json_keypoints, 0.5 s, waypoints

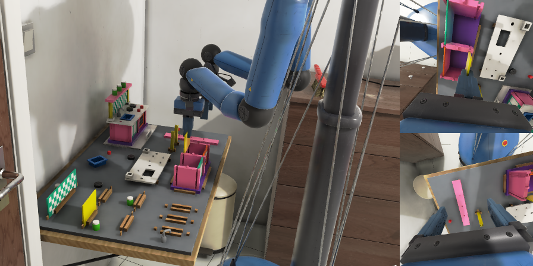R 327 -259 916, 0 0 -100, 0 100 0, 94. L 353 -42 911, 0 0 -100, 100 2 0, 3. Base. Camera 76 1354 1536, 15 -90 -40, -98 -20 7
{"right": {"points": [326.7, -259.1, 1036.0, 326.7, -316.1, 916.0, 326.6, -202.1, 916.0]}, "left": {"points": [353.3, -42.5, 1031.4, 364.4, -42.3, 911.4, 341.6, -42.7, 911.4]}, "base": [0.0, 0.0, 0.000]}

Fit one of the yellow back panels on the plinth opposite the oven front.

{"right": {"points": [326.7, -259.0, 1036.0, 326.7, -316.0, 916.0, 326.7, -202.0, 916.0]}, "left": {"points": [353.2, -42.3, 970.7, 362.7, -41.8, 850.6, 342.8, -42.3, 850.7]}, "base": [-0.1, 0.0, 0.000]}
